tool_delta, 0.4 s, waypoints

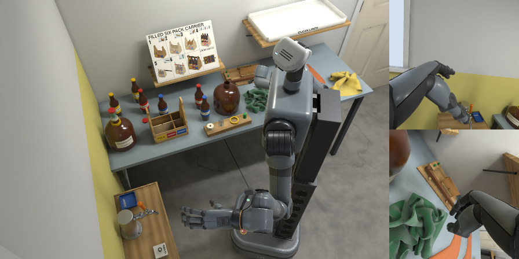R 352 1404 1541, 38 92 11, -23 -2 97, 18, tips 17 29 123, 25 65 125, 6 64 125, -13 40 66. L -46 1011 484, -57 55 61, 82 34 46, 96, tips 17 13 122, 29 -106 123, 6 -107 125, -18 -107 121. Base. Camera 1565, -4 77 63, 100 6 0

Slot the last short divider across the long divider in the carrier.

R514642496500500500501t500499500i500500500r500500500 L500500500 B500500500
